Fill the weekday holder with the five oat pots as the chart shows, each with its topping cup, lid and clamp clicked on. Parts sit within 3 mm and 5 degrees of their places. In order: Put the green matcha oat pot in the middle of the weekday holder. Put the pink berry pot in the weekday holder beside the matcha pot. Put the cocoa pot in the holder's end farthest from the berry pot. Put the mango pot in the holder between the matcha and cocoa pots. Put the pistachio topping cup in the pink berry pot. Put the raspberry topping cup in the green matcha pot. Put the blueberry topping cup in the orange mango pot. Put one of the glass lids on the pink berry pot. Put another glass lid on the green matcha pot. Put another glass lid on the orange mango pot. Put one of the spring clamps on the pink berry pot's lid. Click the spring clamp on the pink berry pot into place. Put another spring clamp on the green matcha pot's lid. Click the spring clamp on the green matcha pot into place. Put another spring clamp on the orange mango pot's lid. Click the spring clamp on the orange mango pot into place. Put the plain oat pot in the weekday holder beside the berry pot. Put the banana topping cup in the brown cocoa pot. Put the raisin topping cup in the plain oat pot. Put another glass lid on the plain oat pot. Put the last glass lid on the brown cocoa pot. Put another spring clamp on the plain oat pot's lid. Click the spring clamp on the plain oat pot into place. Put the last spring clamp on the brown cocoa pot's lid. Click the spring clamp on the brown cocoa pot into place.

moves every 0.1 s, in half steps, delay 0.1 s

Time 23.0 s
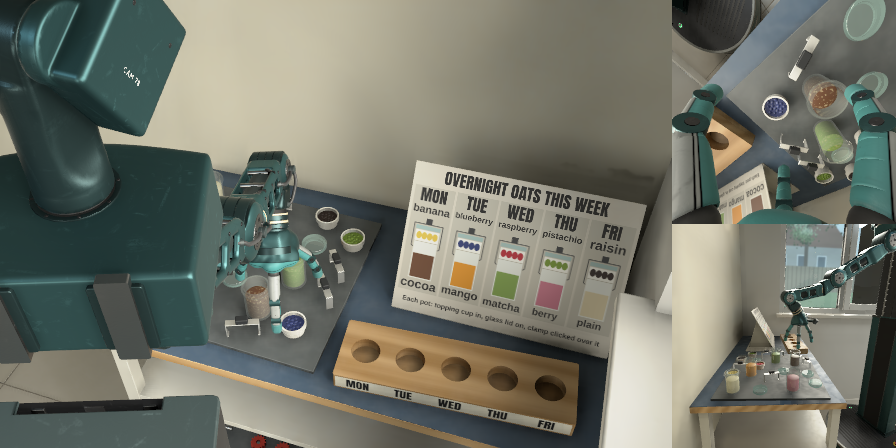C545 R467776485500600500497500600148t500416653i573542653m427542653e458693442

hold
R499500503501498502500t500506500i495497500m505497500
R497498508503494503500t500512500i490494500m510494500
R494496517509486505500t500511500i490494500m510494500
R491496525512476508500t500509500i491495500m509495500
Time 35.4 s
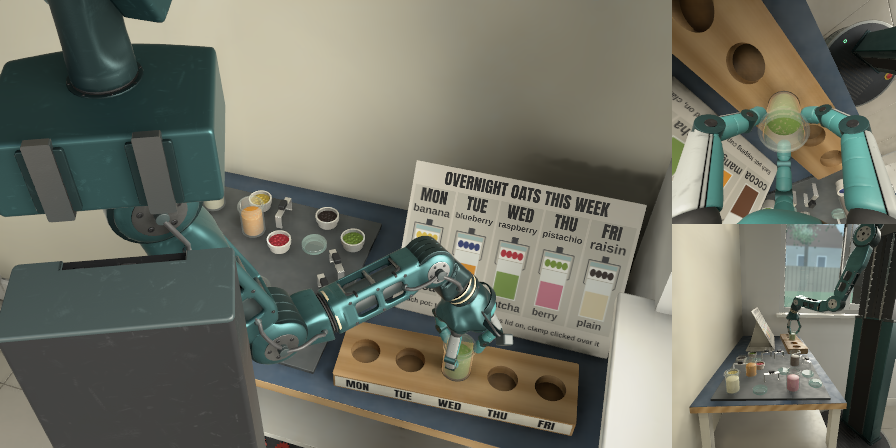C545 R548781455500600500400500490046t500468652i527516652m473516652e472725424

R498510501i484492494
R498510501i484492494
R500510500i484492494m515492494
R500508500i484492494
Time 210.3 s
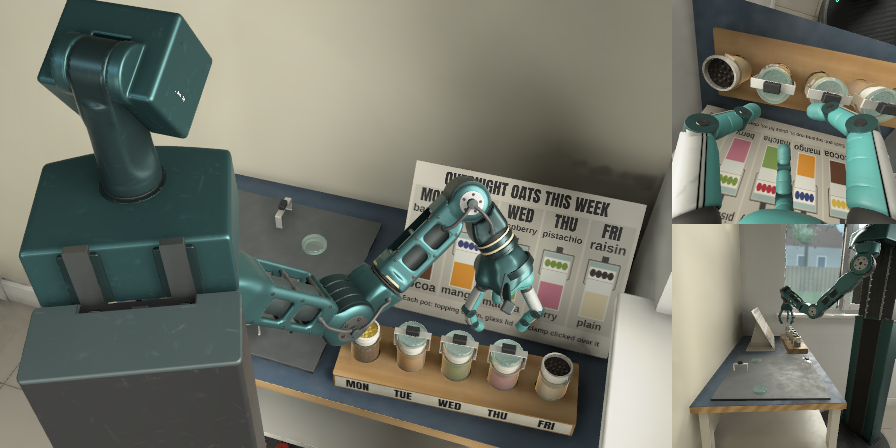C545 R559765463506600497415507553063t500460652i534520652m466520652e491741443

R407514558501472504500
R407514558501470504500
R407514558501468502500
R407514556501468502500
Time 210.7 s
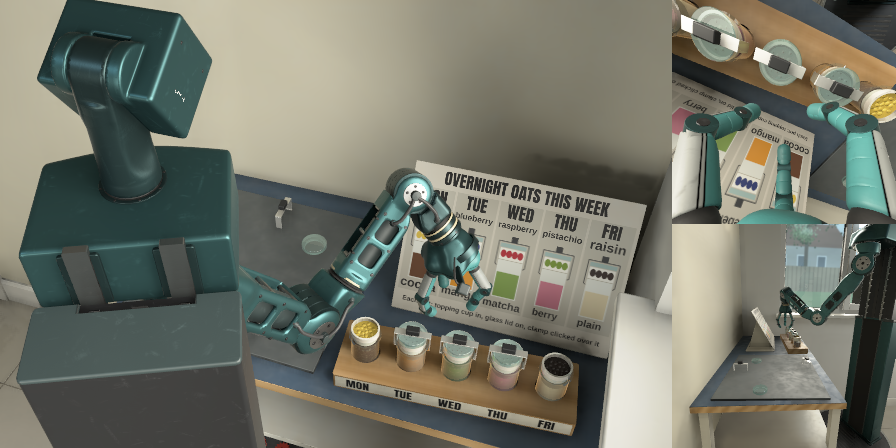C545 R539768475506600498406506533063t500460652i534520652m466520652e478748444

R407514556501468504500
R409514555501466504500
R409514555501466502500
R409512557501464502500
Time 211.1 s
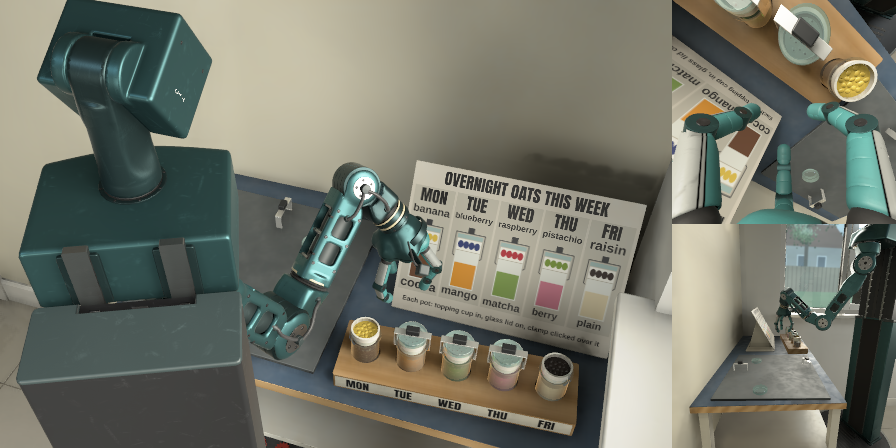C545 R519771487505600500401505509063t500460652i534520652m466520652e466752445

R407512558501464502500
R407514556501466502500
R407514556501464502500
R409512557501464504500
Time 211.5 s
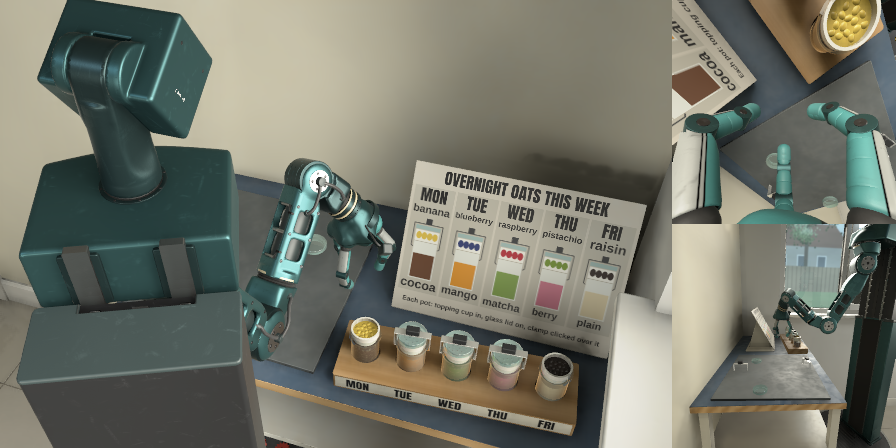C545 R499773500504600501402504483063t500460652i534520652m466520652e457753446

R409514555499464504500
R409514555499466503500
R407512558501466502500
R407512558501466502500
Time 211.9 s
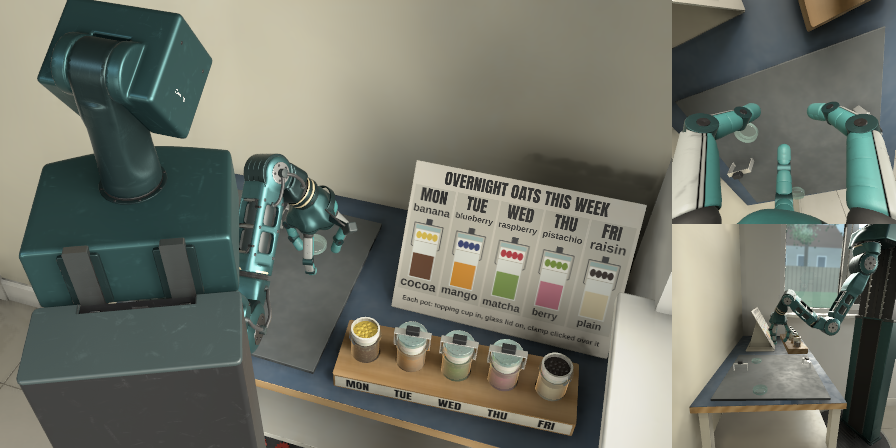C545 R479776512503600500410503457063t500460652i534520652m466520652e450753449

R407512556501466502500
R409514555501468502500
R409512555501470502500
R407512558501472502500
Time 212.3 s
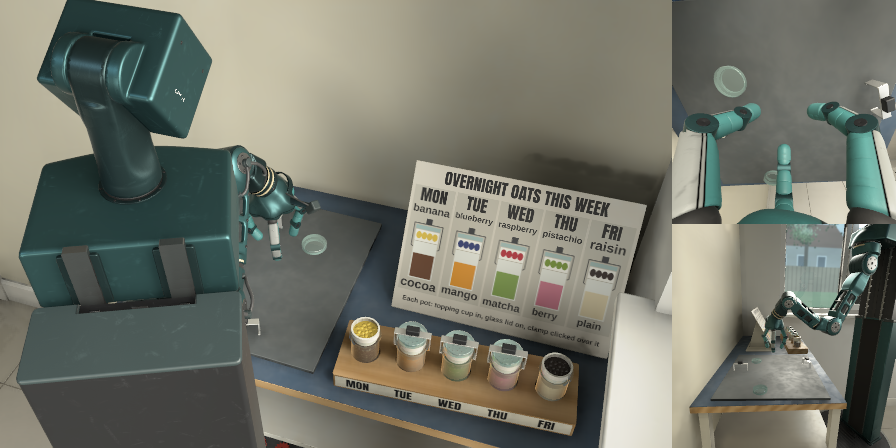C545 R459779524502600501423502436063t500460652i534520652m466520652e443750454

R407512558501472504500
R409514555501474502500
R409514555501476502500
R409512555501476502500
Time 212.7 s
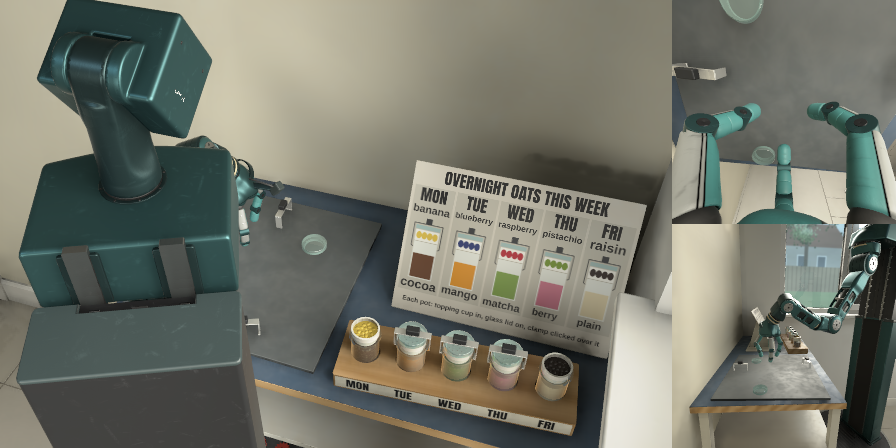C545 R439782536501600500437501422063t500460652i534520652m466520652e436745462

R409512555501478502500
R412512554501482502500
R421512549503486501500
R442508536503492501500
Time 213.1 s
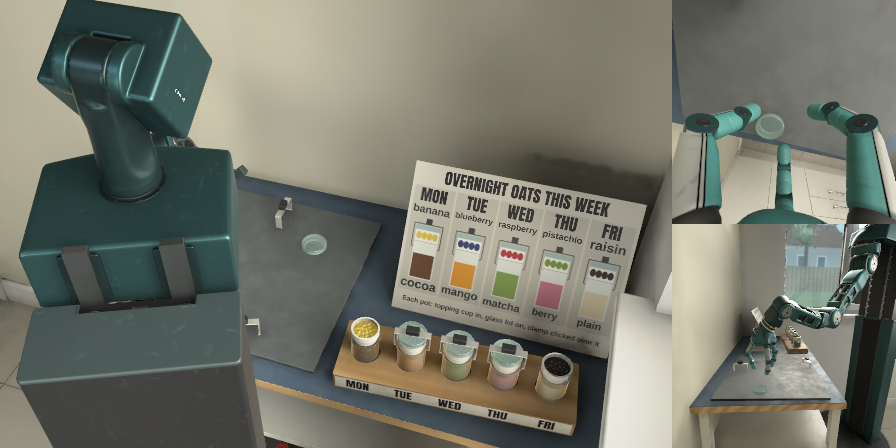C545 R420785548500600499450500413063t500460652i534520652m466520652e427735471

R465506522503496501500
R485502511
hold
R501498502500500500500
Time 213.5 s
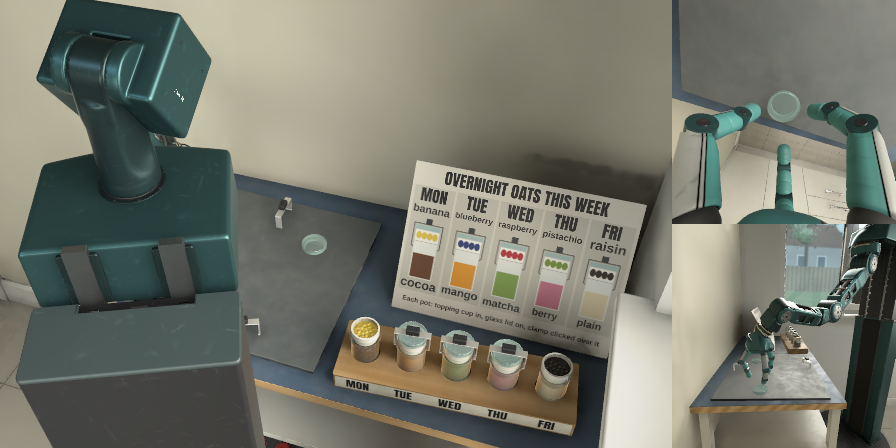C545 R413786552500600500452500412063t500460652i534520652m466520652e424731474

hold
hold
R502508499
R502516499
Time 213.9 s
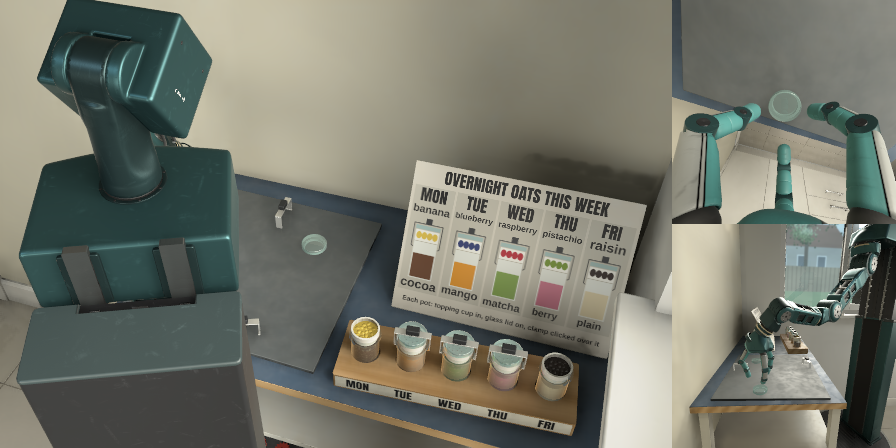C545 R413786553500600500453500412063t500460652i534520652m466520652e424731474

R501530497
R500540500
R500546500
R500542500500498500500t500502500i498499500m502499500
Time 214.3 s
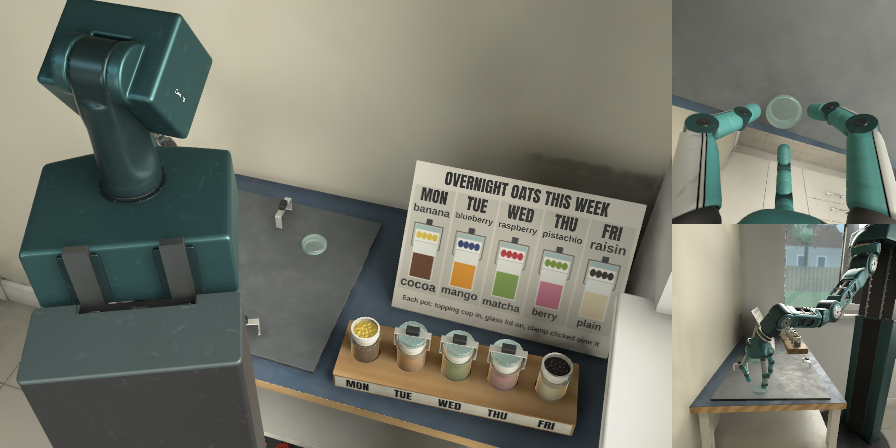C545 R413793552500600500453500412063t500460652i534520652m466520652e424731474

R500534500t500504500i496498500m504498500
R500522500t500504500
Rt500504500i496498500m504498500
Rt500504500i496498500m504498500
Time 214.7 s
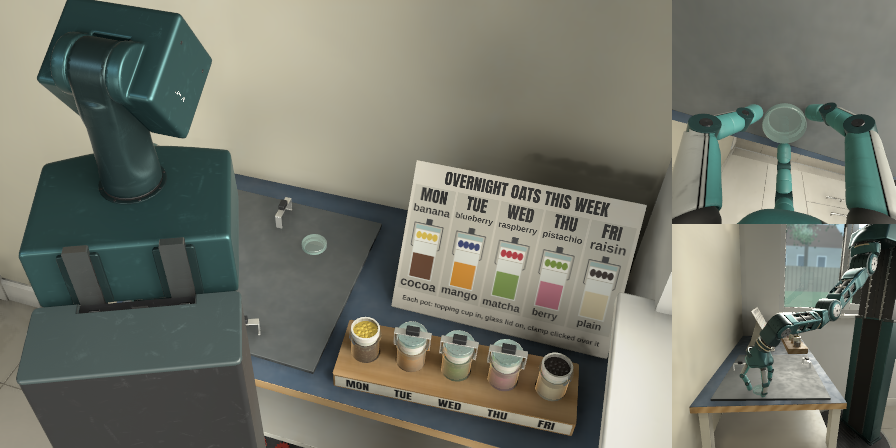C545 R413800552500600500453500412055t500464652i531518652m469518652e424730475

Rt500504500i496498500m504498500
Rt500501500i498499500m501499500
Rt500503499i494497498m505497498
Rt500507498i490494497m510494497
R502500499t500508497i489494496m510494496
R509492495500502500500
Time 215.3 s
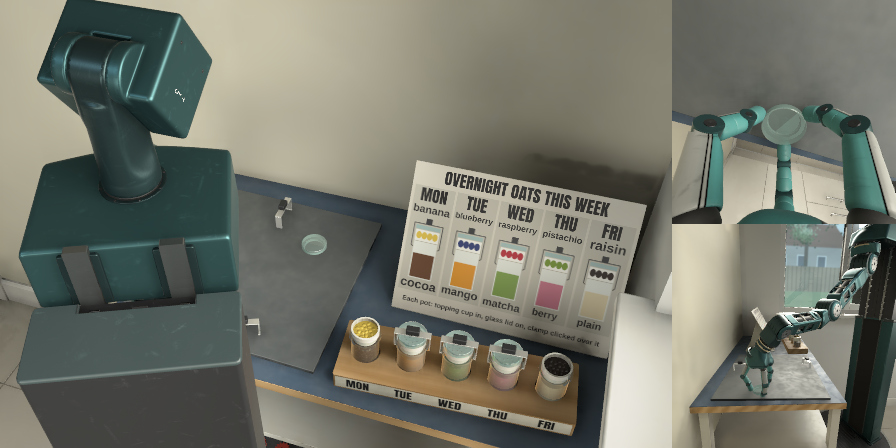C545 R413800552500600500453500412049t500467652i529516652m472516652e424730475

R521482487500504500500t500507498
R544476473500508500500
R567472459500512500500
R581472450500516500500
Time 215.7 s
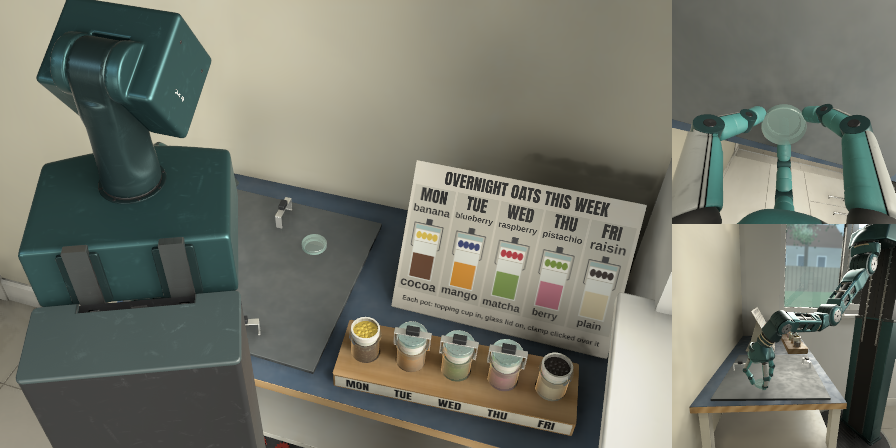C545 R422795547500600500448500414048t500467652i528516652m472516652e429739468

R588474446500520500500
R591476445498522501500
R591478445497524499500
R591480445497526499500
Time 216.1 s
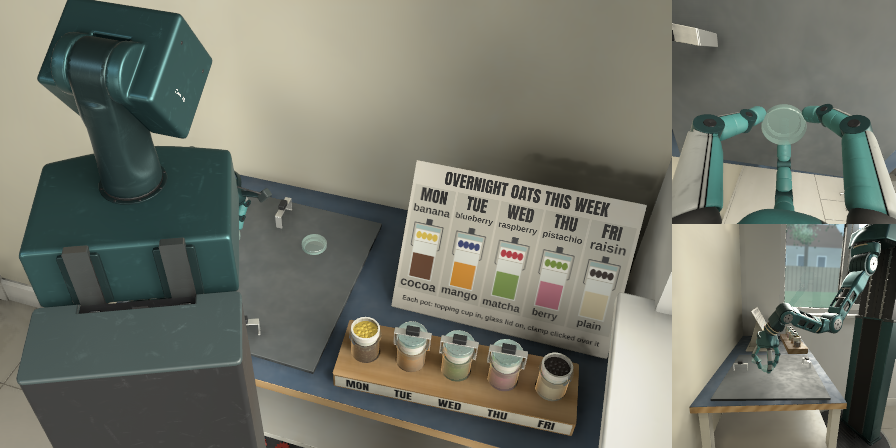C545 R441790535500600501435500424048t500467652i528516652m472516652e438748458

R591482445497528499500
R592482447499528498500
R592480447499530498500
R591482445498532501500
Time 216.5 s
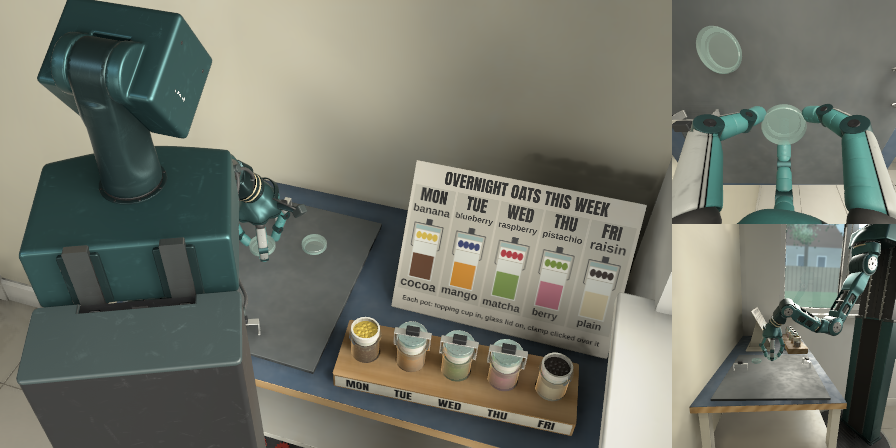C545 R461785523500600501421501439048t500467652i528516652m472516652e445752451

R589482445498534501500
R589482445497534499500
R591480445499534498500
R591482445499536498500
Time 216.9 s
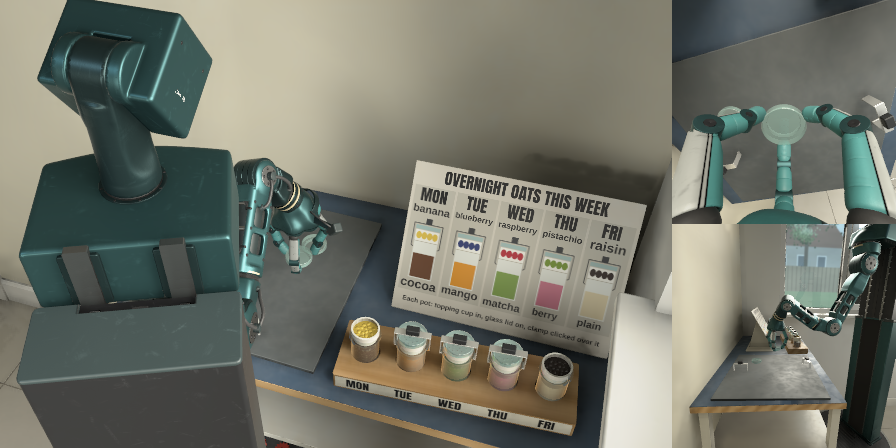C545 R480782511500600500408500461048t500467652i528516652m472516652e452754447

R591482445499536498500
R589482445498536501500
R591482445498536501500
R592480447499536498500
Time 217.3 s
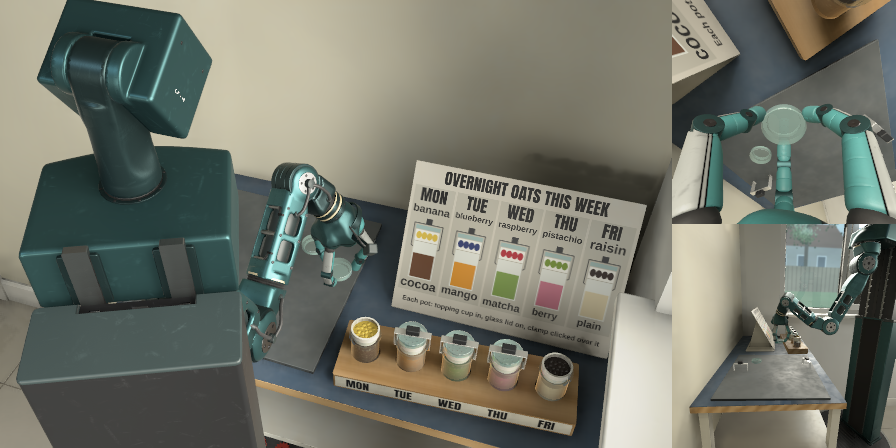C545 R500778499499600500401499488048t500467652i528516652m472516652e460753445

R589480445499536498500
R589480445499536498500
R589482445499536498500
R591482445498536501500
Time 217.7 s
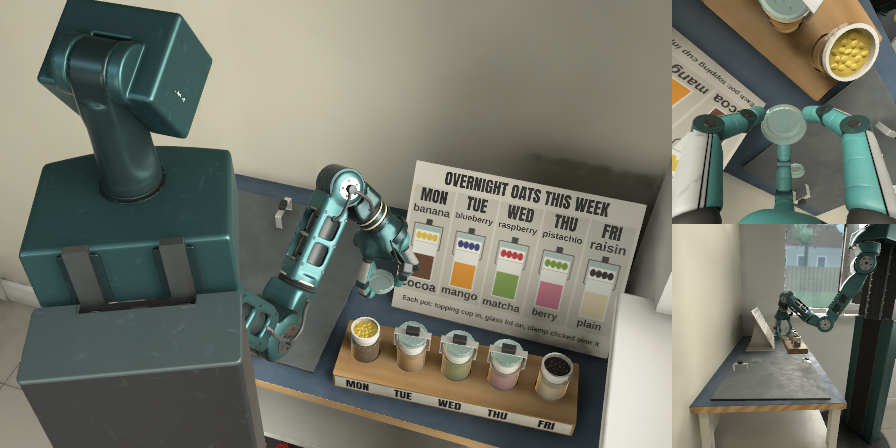C545 R519774487500600500401500515048t500467652i528516652m472516652e469751445

R591480445498534501500
R591480445499534498500
R589482445499534498500
R589482443499532498500
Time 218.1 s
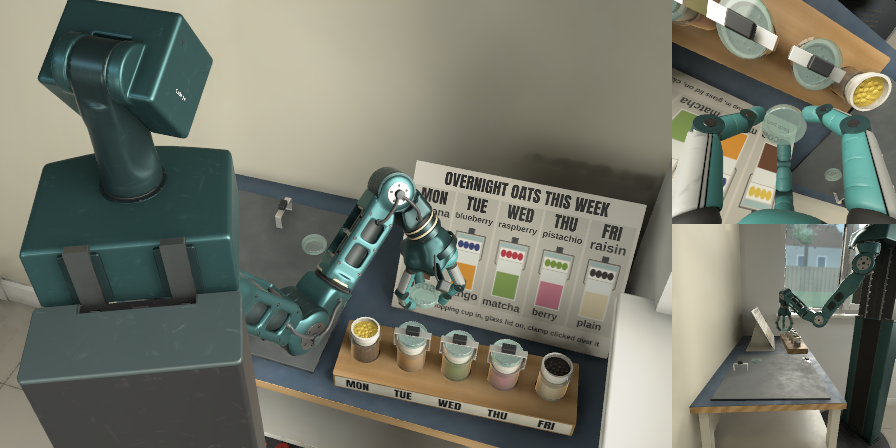C545 R539770475499600500408499540048t500467652i528516652m472516652e481746444

R589482445499530498500i491493496m508494497
R591482445499530498500i491493496m508494497
R591484445500528500500i491493497
R591488445500526500500i491493497m508494497
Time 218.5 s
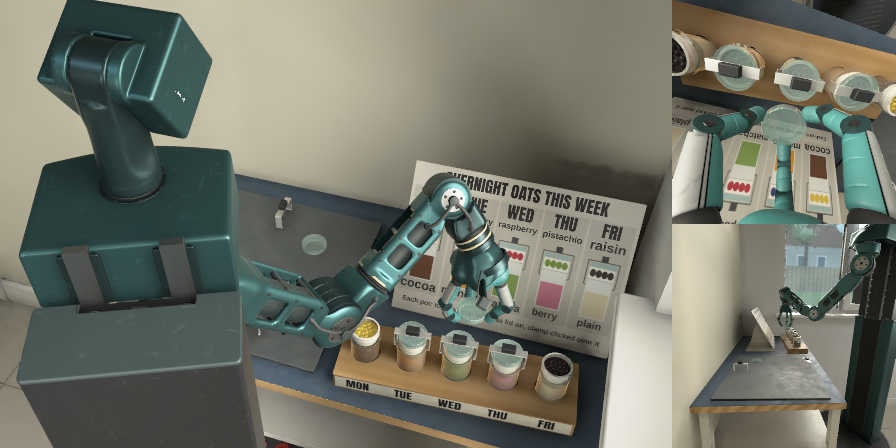C545 R559766463499600500419499559048t500467652i528516652m472516652e495738442

R591492445499524498500i491493497m508494497
R591496443499522498500i491493497m508494498
R589502443499520498500i491493497m508494498
R582516450499516498500i491493497m508494497
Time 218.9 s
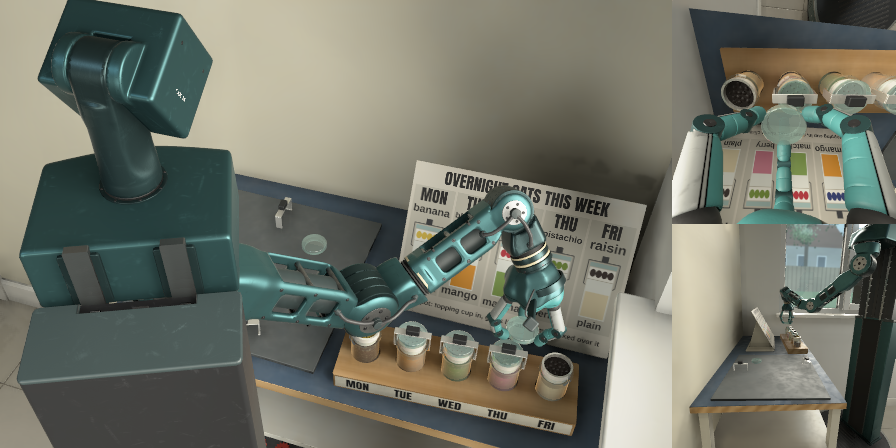C545 R579766451499600500430499572049t500467652i528516652m472516652e509726439

R570530458499512498500i491493497m509494497
R544534475501508497500i491493497m509494497
R520528489i491493497m508494497
R504516499i491493497m508494497
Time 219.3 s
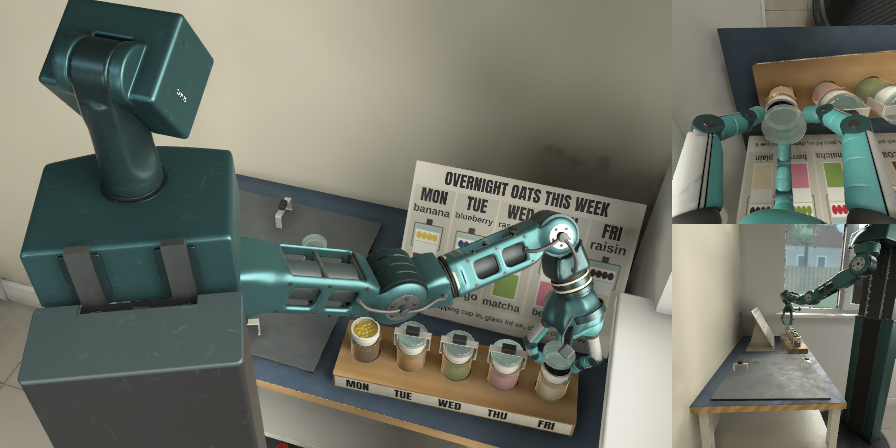C545 R589772445499600500435499576049t500467652i528516652m472516652e516717436

R500506500499500498500i491493497m508494497
Ri491493497m508494497
Ri491493497m508494497
Ri491493497m508494497
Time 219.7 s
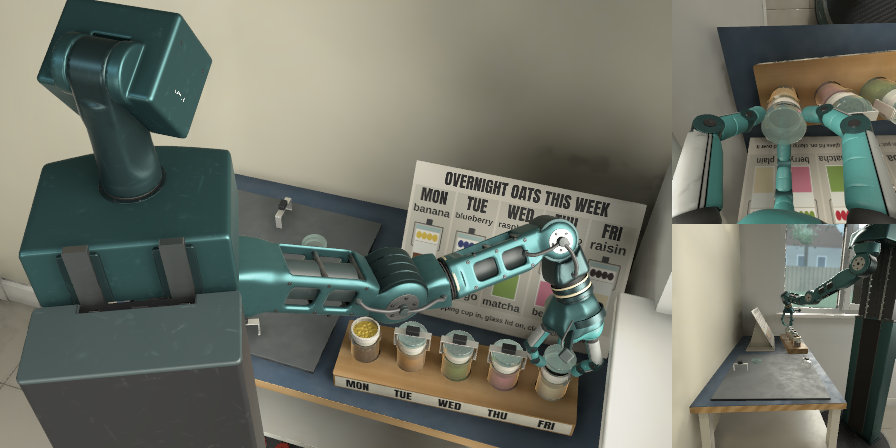C545 R589773445500600500435500576049t500467652i528516652m472516652e516717436

R499502503i491493497m508494497
R499506503i491493497m508494497
R501508502i491493497m508494497
R501508502i491492497m508494497
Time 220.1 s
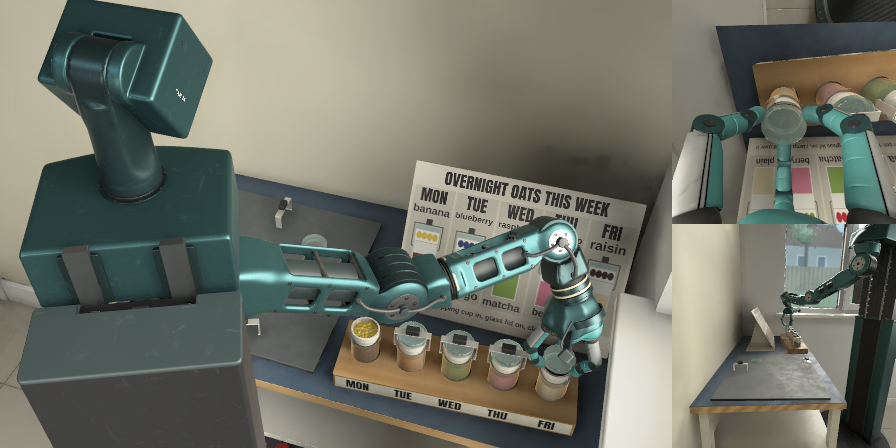C545 R589775445500600500435500576049t500467652i528516652m472516652e516717436

R500508500i491492497m508494497
R500508500i491492497m508494497
R500508500i491492497m508494497
R500506500i491492497m508494497
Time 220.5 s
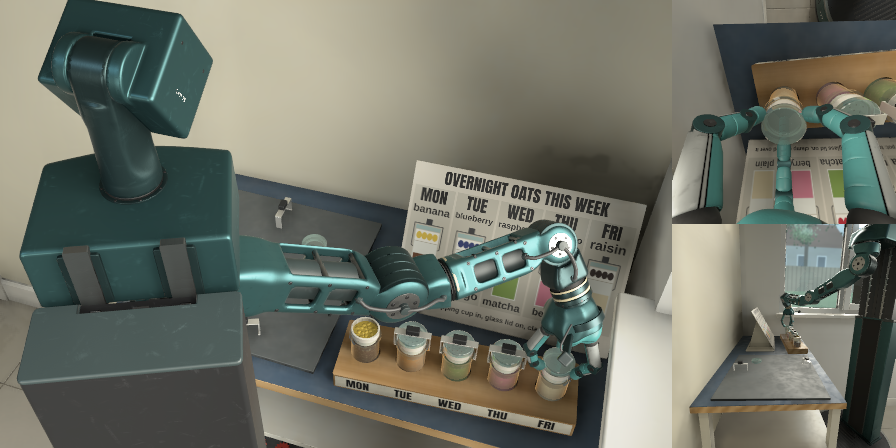C545 R589777445500600500435500576049t500467652i528516652m472516652e516716436

Ri491492497m508494497
Ri491492497m508494497
Ri491492497m508494497
Ri491492497m508494497
R498500501t500505499i493494498m506495498
Rt500502499i498498499m502498499
R500498500t500499500i501500500m499500500
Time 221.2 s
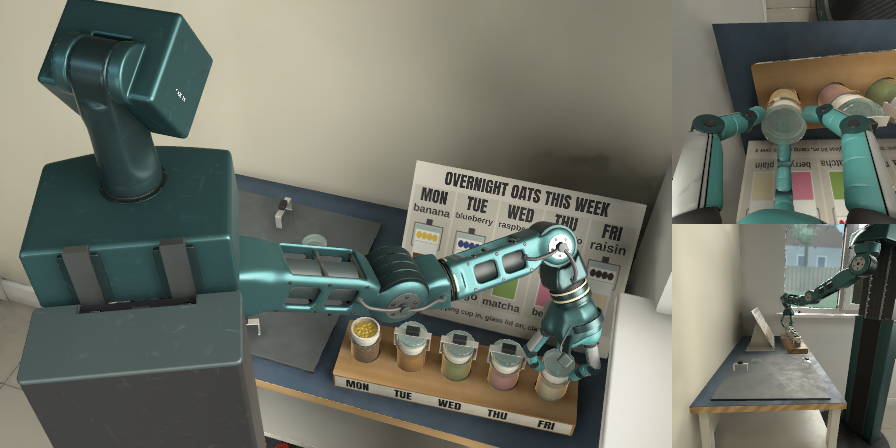C545 R589777445500600500435500576049t500467652i529516652m472516652e516717436

R500498500t500499500i501501500m499501500
R500494500t500498500i501501500m498501500
R496484501t500498500i502501500m498501500
R493470504t500497500i503502500m497502500
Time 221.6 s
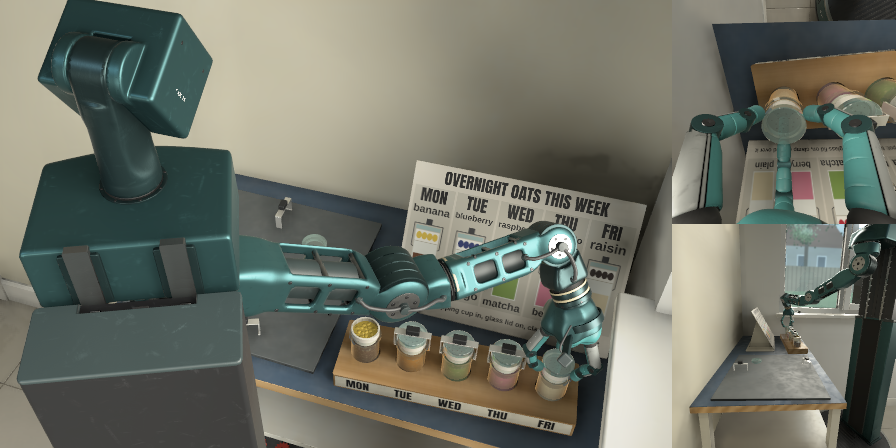C545 R589776445500600500435500576053t500465652i530518652m470517652e515717436

R477454520500498500500m497502500
R459440537500494500500t500498500i502501500
R440448553498490501500t500497500i502501500m497501500
R424462565498488501500i502501500
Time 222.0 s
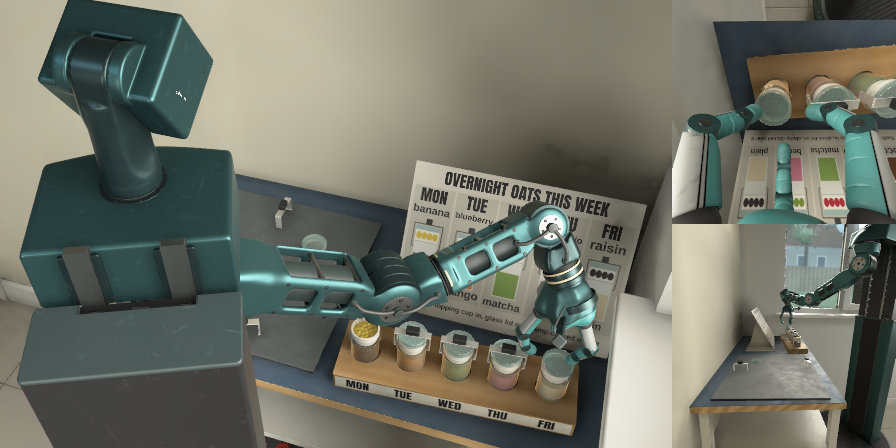C545 R583765450501600500433500574060t500462652i533519653m467519652e510723440

R418476571501484502500
R416486572501480502500
R416494572499478503500
R417500574499478503500
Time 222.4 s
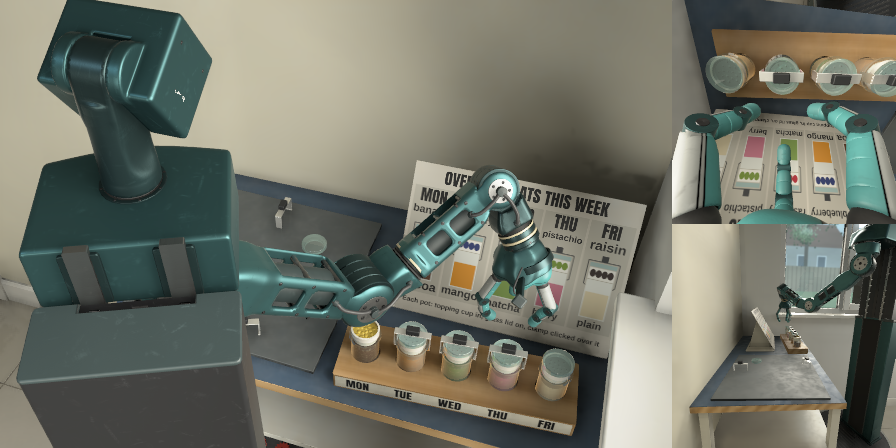C545 R566761466501600500424501565064t500460652i535520653m465520652e499732447

R417504574501476502500
R417506574500472500500
R418506571500472500500
R416508572501472502500
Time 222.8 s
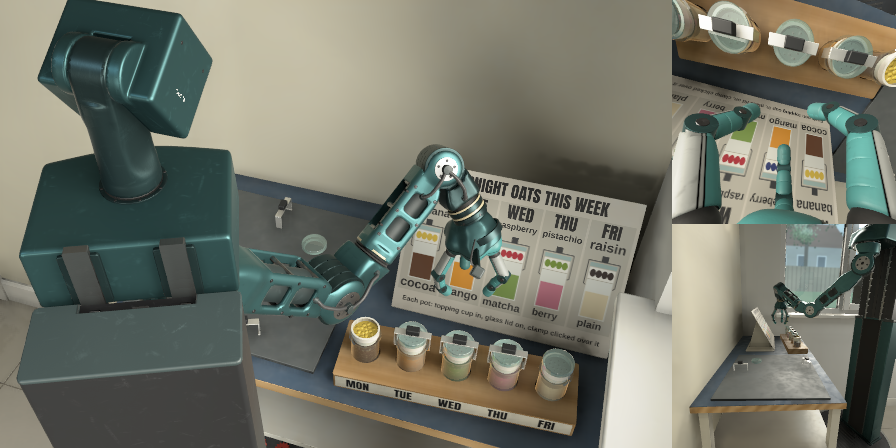C545 R548761482501600500413501549064t500460652i535520653m465520652e488737453

R418508571501472502500
R419508573501470502500
R419510573500470500500
R419510573500472500500
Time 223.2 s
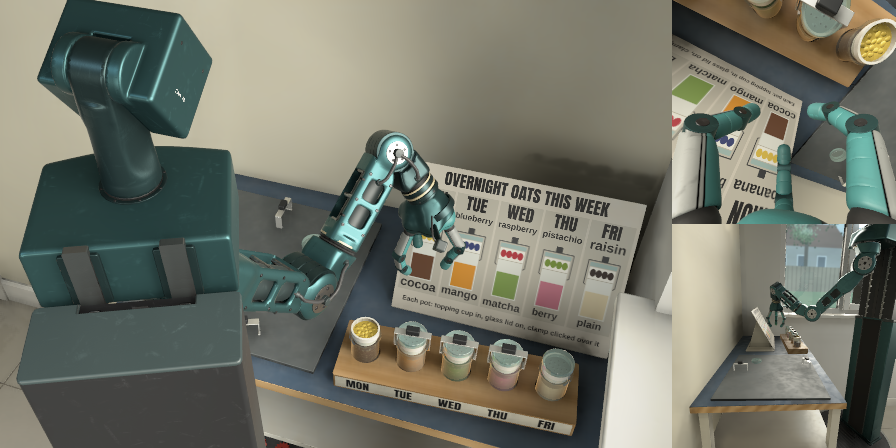C545 R530763497500600500404500529064t500460652i535520653m465520652e478740458

R416510572501472502500
R418510571501474502500
R418514571500474500500
R418516571500476500500
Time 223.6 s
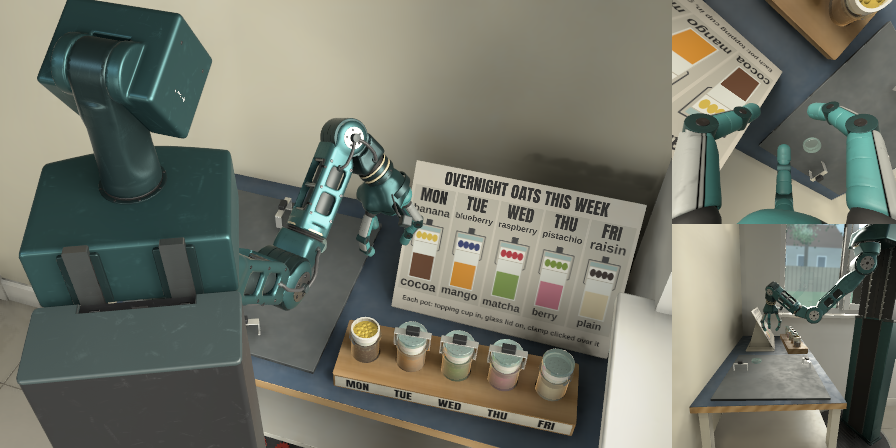C545 R512766513501600499400501510064t500460652i535520653m465520652e468740463

R418520571503478501500
R420526570503480501500
R424534569500484500500
R426542564500488500500
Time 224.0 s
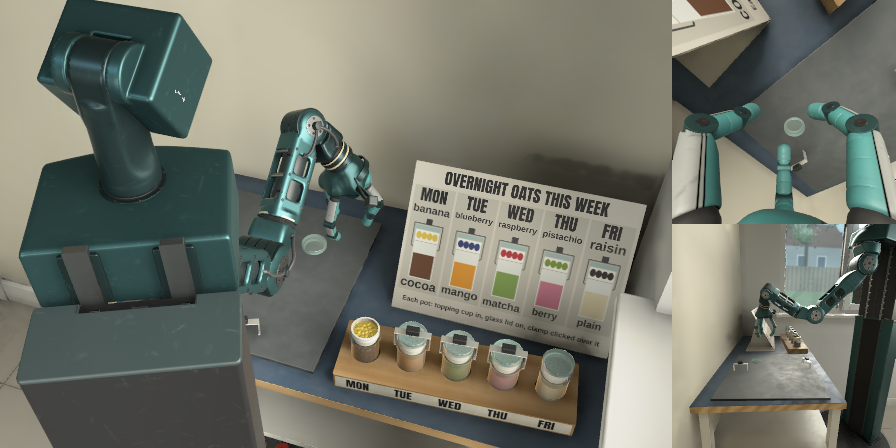C545 R495771528500600500400500493064t500460652i535520653m465520652e459737469

R436554555502490499500
R451560543503492501500
R471552526
R489536512
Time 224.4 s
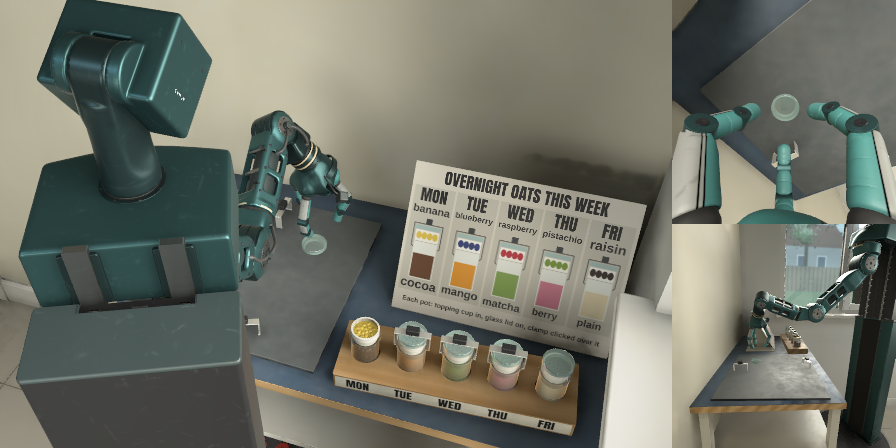C545 R482783539500600499401500486064t500460652i535520653m465520652e454735473

R497520503502500499500
hold
hold
hold
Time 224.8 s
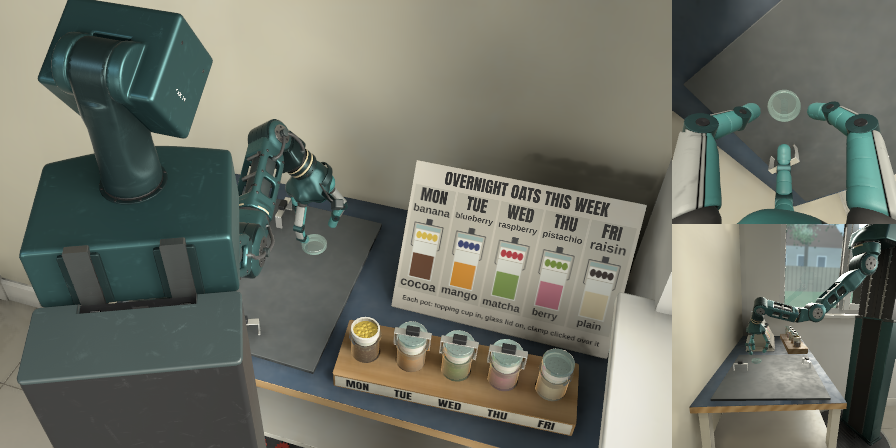C545 R481786540501600500401501487064t500460652i535520653m465520652e454735473

R502506499
R502514499
R501528497
R501540497
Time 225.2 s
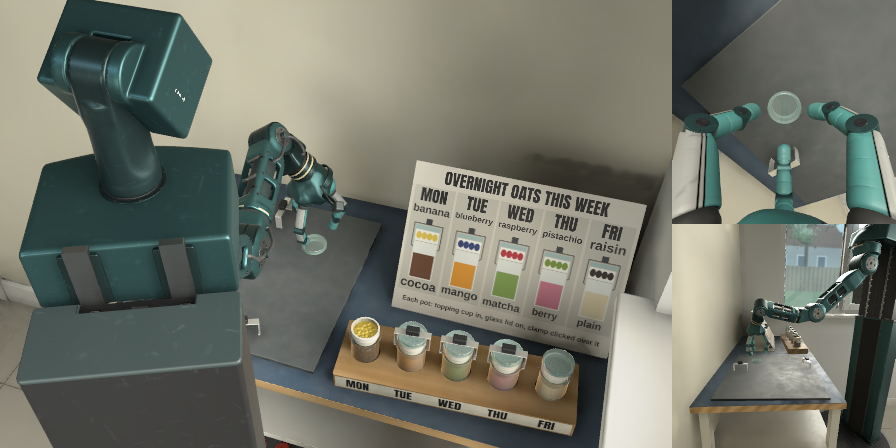C545 R482789540500600500401500487064t500460652i535520653m465520652e454736472

R502546499
R500544500t500502500i497499500m502499500
R500532500t500508500i496497500m504498500
R500520500t500506500
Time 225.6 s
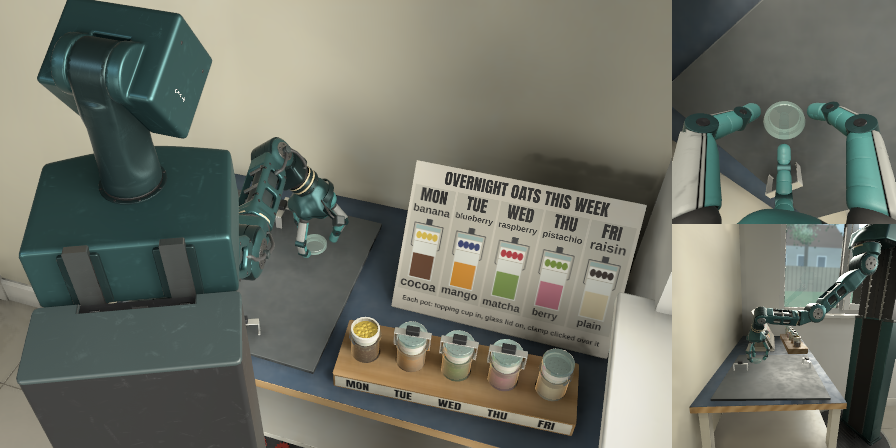C545 R482798539500600500401500486059t500462652i533519653m467519652e454736472

Rt500504500i496497500m504498500
Rt500504500i496497500m504498500
Ri496498500m504498500
Rt500501500i498499499m502499499
Rt500503499i493496498m506496498
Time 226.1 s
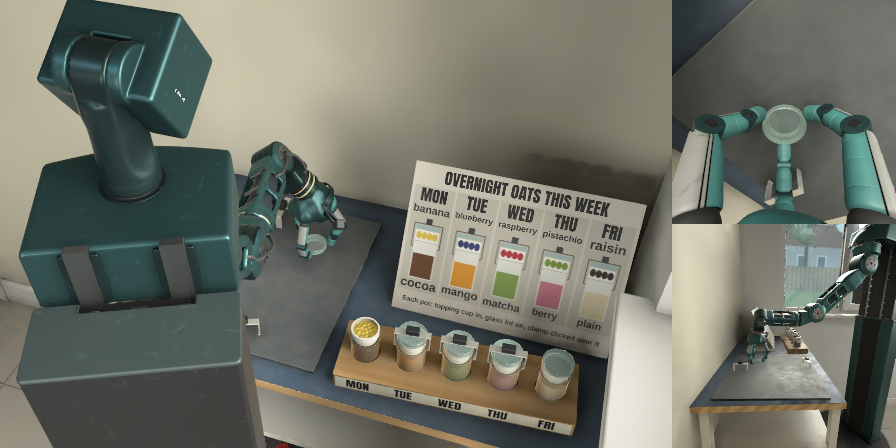C545 R482799540501600500401501487050t500468652i529517653m470517653e454736472

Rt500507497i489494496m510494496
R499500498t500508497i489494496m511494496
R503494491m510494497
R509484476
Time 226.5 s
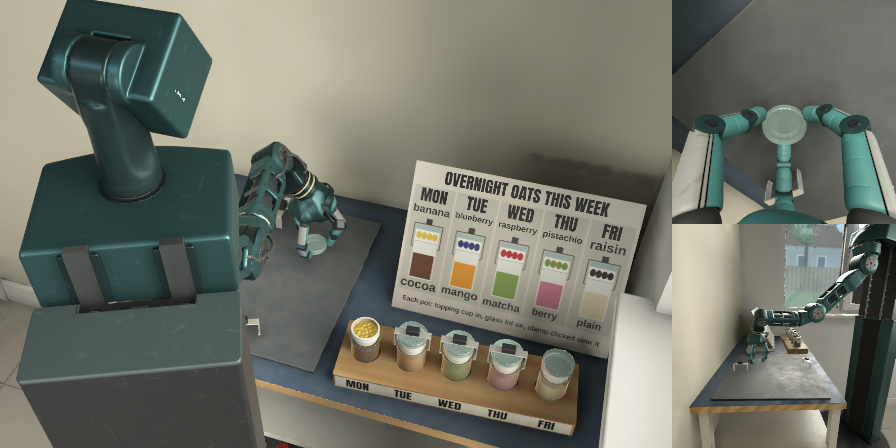C545 R482799539501600500401501486048t500468652i528516652m471517652e454737471

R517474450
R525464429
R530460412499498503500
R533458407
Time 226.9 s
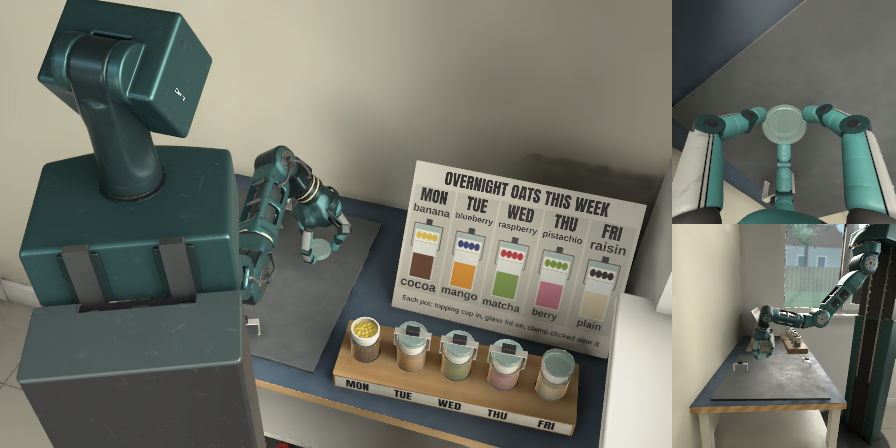C545 R486793528501600501401501486048t500469651i528516652m471517652e455747459

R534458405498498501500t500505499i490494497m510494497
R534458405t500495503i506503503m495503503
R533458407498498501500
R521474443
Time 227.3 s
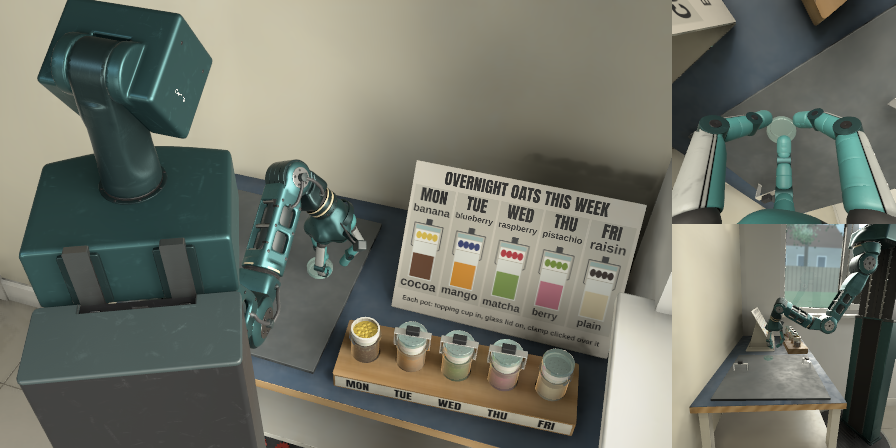C545 R493784507500600501401500485035t500473651i521512651m478513651e457754446

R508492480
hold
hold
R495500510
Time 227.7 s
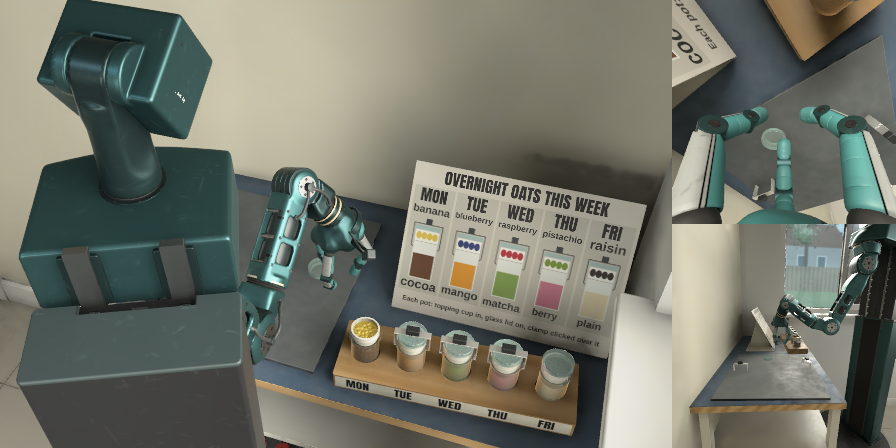C545 R495782502500600500401500484044t500470653i526515652m474515653e457754445

R489502523500502500500
R478508543500508500500
R472514562500512500500t500497500i502501500m498501500
R469516571499514498500t500492500i507504500m493504500
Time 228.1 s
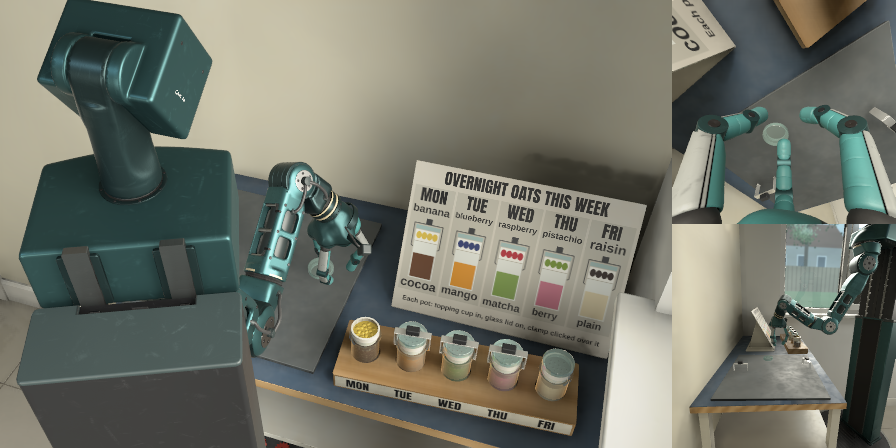C545 R492783509499600500401499488044t500469653i526515652m474515653e456751451

R468516569499514498500t500491500i508505500m492505500
R474514550502510499500
R487510530
R494504513
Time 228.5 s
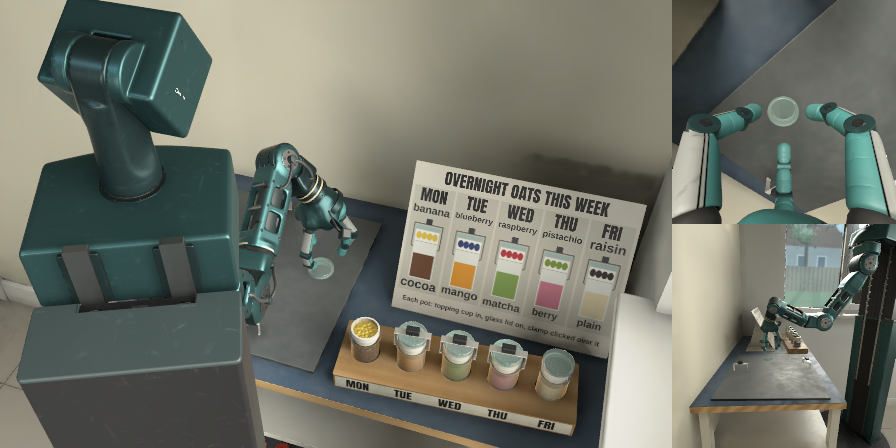C545 R486786521500600500400500497062t500460653i534520652m466520653e455746459

hold
R500500500500500500500
hold
hold
R500506500
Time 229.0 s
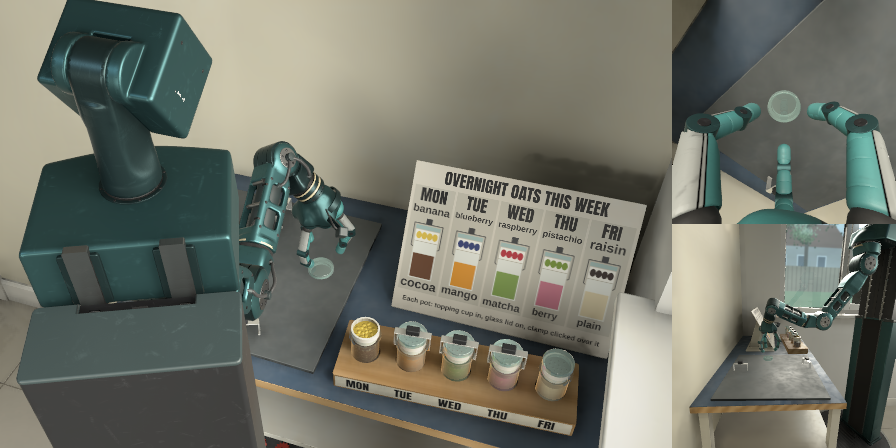C545 R485786522500600500400500497063t500460653i535520652m465520653e454746460

R500514500
R500528500
R501540497
R501546497
